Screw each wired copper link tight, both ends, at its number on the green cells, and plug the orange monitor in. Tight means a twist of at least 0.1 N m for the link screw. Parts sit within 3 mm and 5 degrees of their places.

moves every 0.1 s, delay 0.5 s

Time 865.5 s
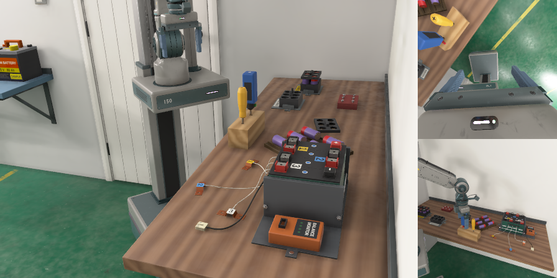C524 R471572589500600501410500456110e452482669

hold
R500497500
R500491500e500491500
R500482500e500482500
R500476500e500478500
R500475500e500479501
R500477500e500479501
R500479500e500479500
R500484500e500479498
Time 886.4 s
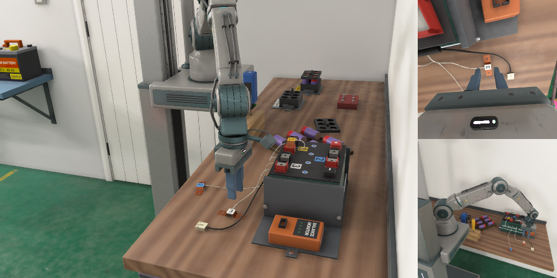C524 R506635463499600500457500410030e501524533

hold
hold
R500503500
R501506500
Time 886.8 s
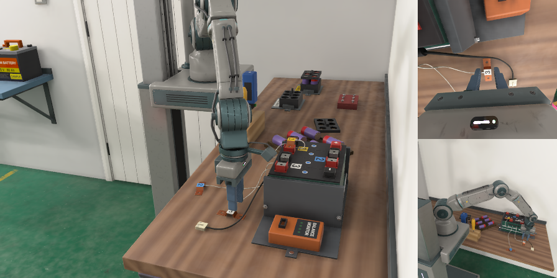C524 R506640463500600500458500409030e501526532

R501510500
R500511501
R500510501
R500507500
R500505500
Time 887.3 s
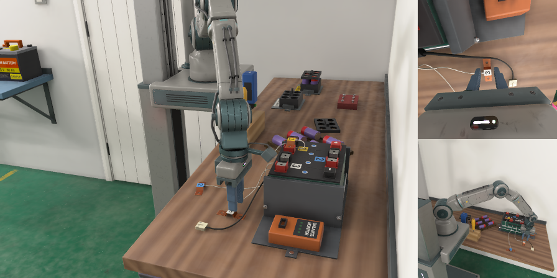C524 R506641463500600500458500409030e501527532

R500504500
hold
hold
hold
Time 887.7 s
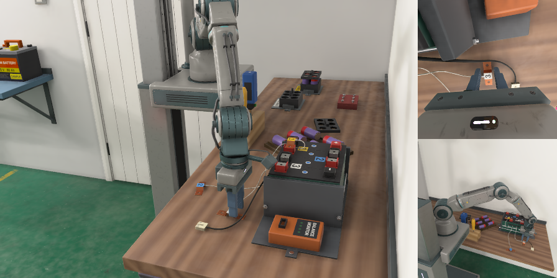C524 R507645463500600500458500409030e501529531

R500500500499501501470
hold
R500500501500500500500
hold
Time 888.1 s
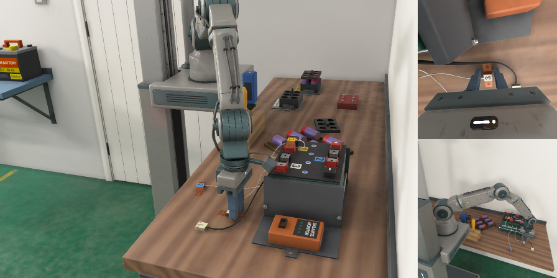C524 R507646463500600500458500409030e501530530

hold
hold
R500496500
R500492500
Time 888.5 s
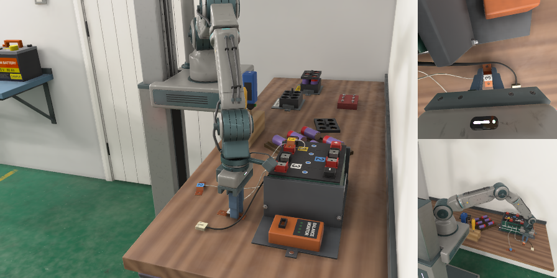C524 R507647463499600499457499410019e502530531

R500486500
R500482500500502500500
R500477500500508500500
R501475501500514500500
R502475501500516500500
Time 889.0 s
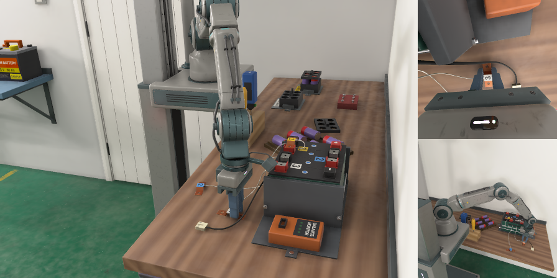C524 R507646463500600500458499409019e502530531

R502477500500517500500
R502479500500518500500
R503479500500519500500
R504479501500518500500
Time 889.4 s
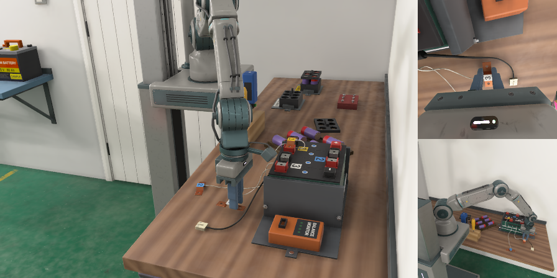C524 R506639463500600499453499412019e502525533

R505478501500518500500
R506479502500518499500
R507480502500518499500
R508481502500518500500
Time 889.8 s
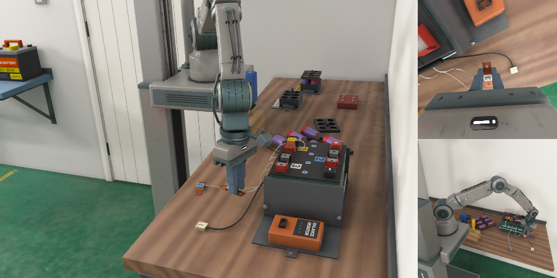C524 R507629463499600499432499427019e504519536

R510481502500518500500
R513482502500518500500
R514484503500518500500
R516486503500518500500
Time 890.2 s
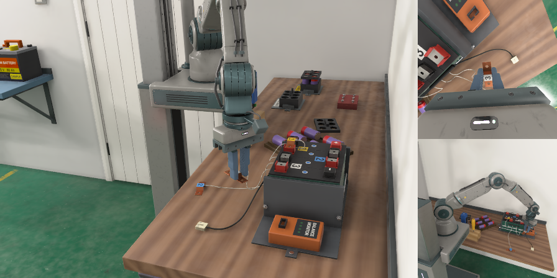C524 R509619464500600500415500448019e508514539

R517487503500518500500
R519489503500518500500
R519491503500518500500
R519492503499518500500
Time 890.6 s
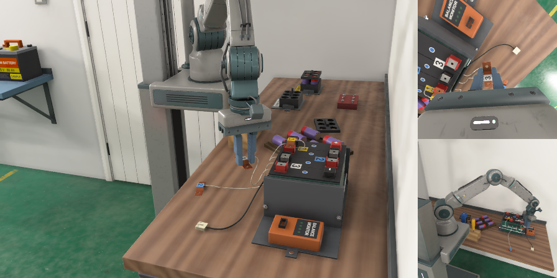C524 R514611465500600500404500473019e512510542

R520492503499518499500
R521494504500517499500
R522498504500515500500
R518506503500510500500
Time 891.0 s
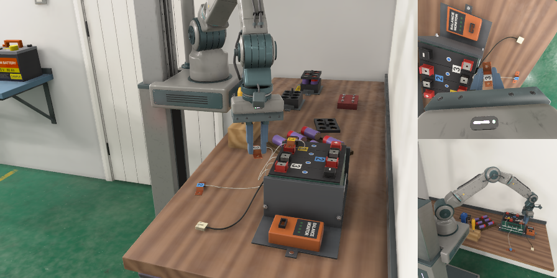C524 R521606466499600500400499500019e517508545

R512512502
R505513501500501500500
R501510501
R500505500
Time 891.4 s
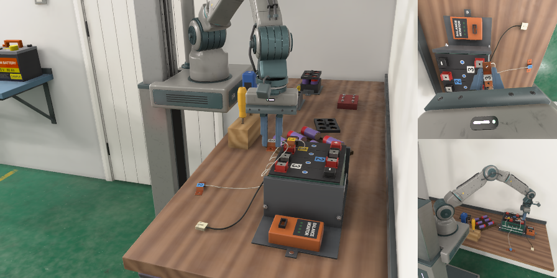C524 R530603468500600500404500527019e523507548

R500501500
hold
hold
hold
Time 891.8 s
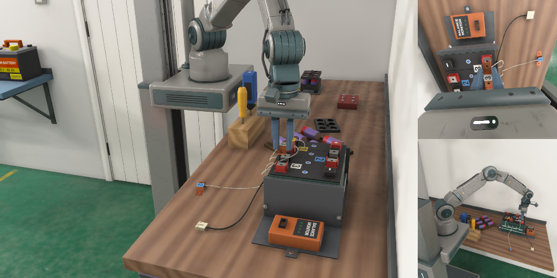C524 R535607469500600500407500536019e527510548

R500504499
R499507499
R499509499
R499509499501500499500
R500508499
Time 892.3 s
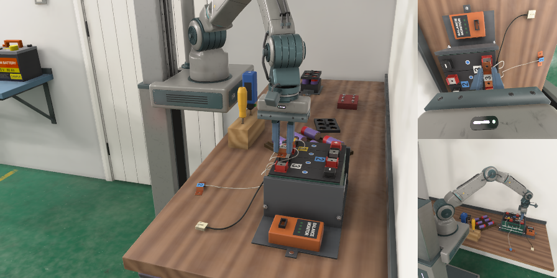C524 R535608469499600499407500536019e527510548

R500505500
R500504500
R500503500
R500502500
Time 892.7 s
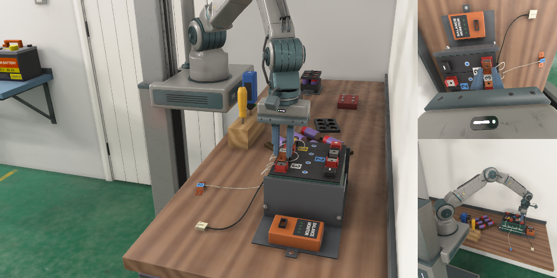C524 R535610468499600500407500536019e527512547

hold
hold
R500501500499500500511
hold
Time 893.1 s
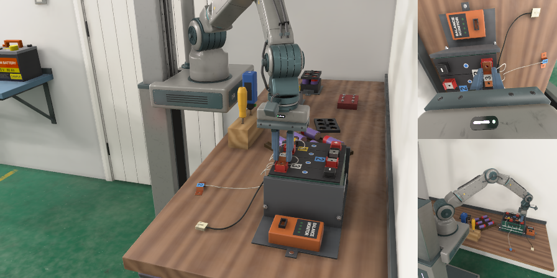C524 R535613468500600500407500536019e527513546

hold
hold
hold
hold
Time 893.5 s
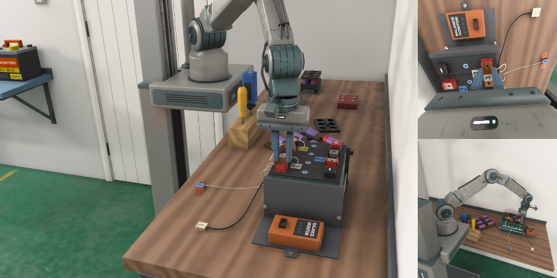C524 R535613468500600501407500536019e527513545

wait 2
R500498500
R500495500
R500492500
R499488500
R495488503
R489492506
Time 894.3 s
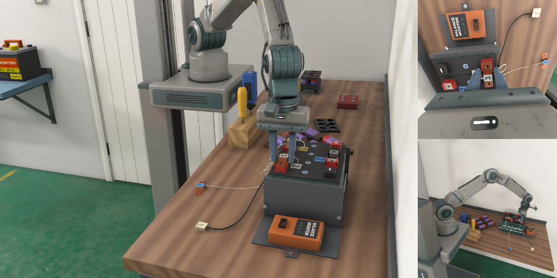C524 R535614468500600500407500536030e527513546

R481497510501499500500
R474502514501498500500
R467507518500497500500
R461510522500496500500
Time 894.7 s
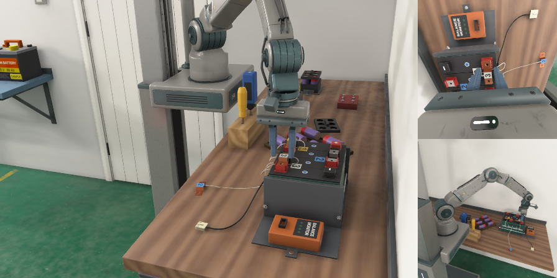C524 R535610468500600500407501536030e527512547

R457513523500495500500
R456514524500495500500
R457515524500495500500
R457517524500495501500
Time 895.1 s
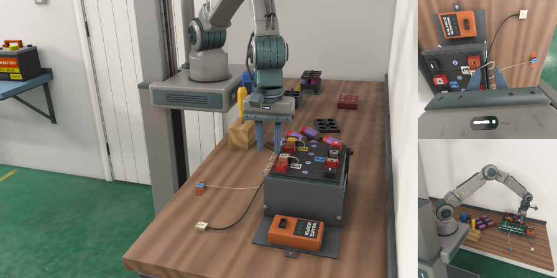C524 R526609473500600500406500534030e523506549

R458520523500495501500
R460524522501495500500
R465528518501495500500
R473532514500496500500
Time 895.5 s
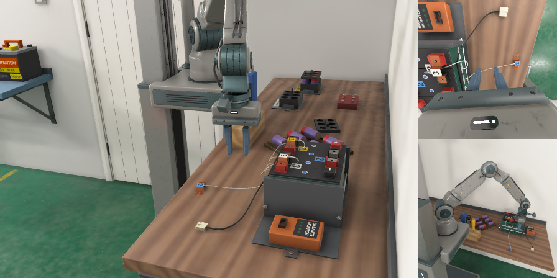C524 R507615483501600500404501527030e515500551

R483532510500497500500
R492529505
R497522501
R500514500
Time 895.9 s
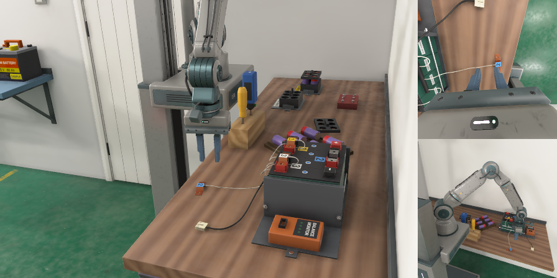C524 R489624492500600500402500520030e505498549

R500507500
R500503500
hold
hold
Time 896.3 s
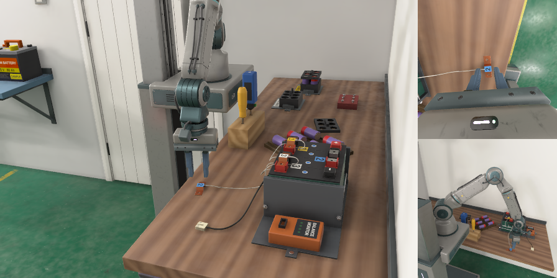C524 R483637496501600500401500516030e498504544

hold
hold
R500503500
R500507499
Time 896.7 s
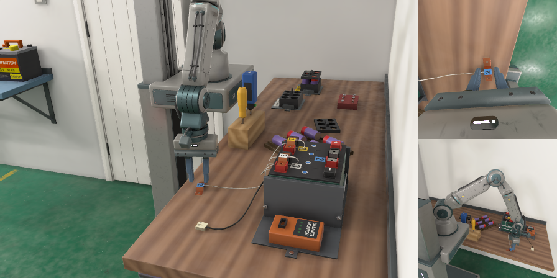C524 R483640496500600500401500516030e497507542

R500510499500499501500
R500511499
R500509499499500500500
R500507499
R500506500500500500500
R500504500
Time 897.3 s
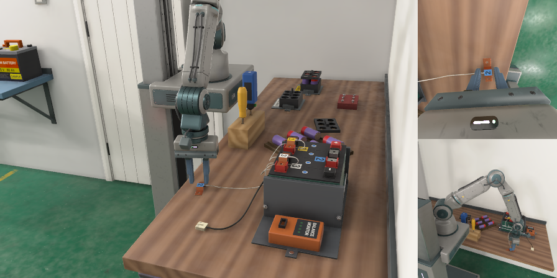C524 R483642496500600500401500516030e497508541

R500502500
hold
hold
R500500500500500500470
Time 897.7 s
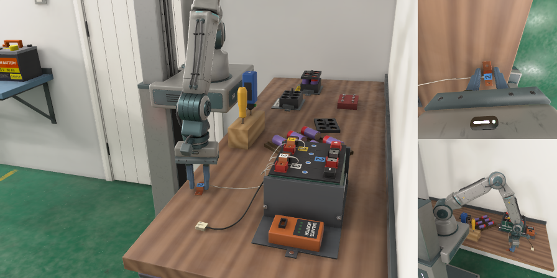C524 R483646495500600500401500516030e497512539

hold
hold
hold
hold
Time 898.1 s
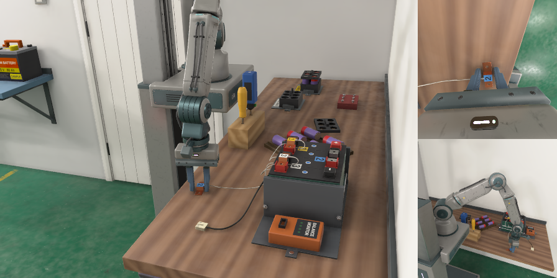C524 R483647495500600500401500515030e497512538

hold
R500496500
R500491500
R500485501
R501480501
R502471499500501500500
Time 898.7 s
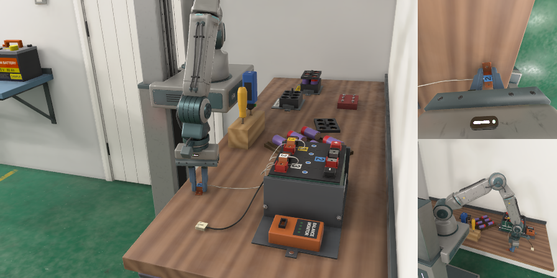C524 R483647495500600500401500515019e497512538

R504463499
R512457497500502500500
R522455494500503500500
R532459490500504500500
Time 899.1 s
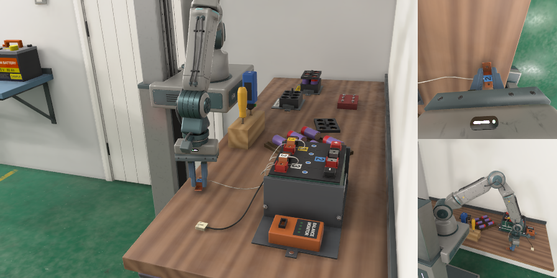C524 R483642496500600500401500515019e497510540

R539465488500504500500
R545472486500503500500
R548478485500503500500
R550483484500503500500
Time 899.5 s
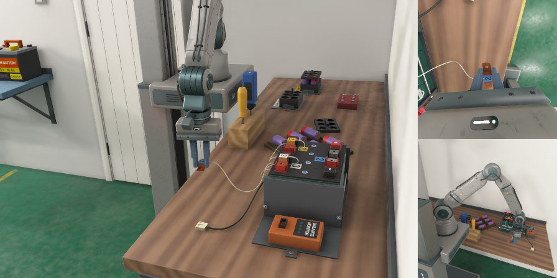C524 R487626494500600499402500518019e500500547

R551486484500504500500
R552489484500504500500
R553491484500503499500
R553492483500503499500
